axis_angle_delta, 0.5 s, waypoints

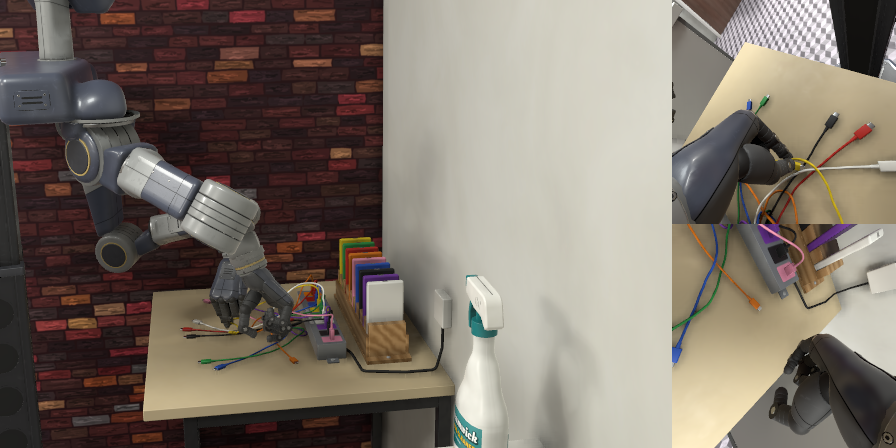R 337 -243 91, -34 -31 -89, 93 0 -36, 10, tips 18 29 106, 18 65 108, 6 43 74, -10 40 66, -21 39 60. L 337 17 39, 15 20 -97, 57 78 25, 0, tips 15 -41 125, 17 -51 125, 7 -45 63, -10 -43 56, -22 -42 51. Base. Camera -71 -1752 739, 34 91 -26, 94 -35 -1

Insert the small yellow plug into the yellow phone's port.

right position: 0.0 0.0 0.0; gripper: 0.9; thumb: 0.0 0.0 0.0; index: 0.0 0.0 -0.1; middle: 0.1 0.0 0.0; ring: 0.0 0.0 0.0; little: 0.0 0.0 0.0
left position: 0.0 0.0 0.0; gripper: 6.6; thumb: 0.0 5.2 -0.1; index: -0.2 -5.3 -0.1; middle: 0.0 -0.1 0.9; ring: 0.0 0.2 0.7; little: 0.0 0.2 0.6
base: 0.0 0.0 0.0
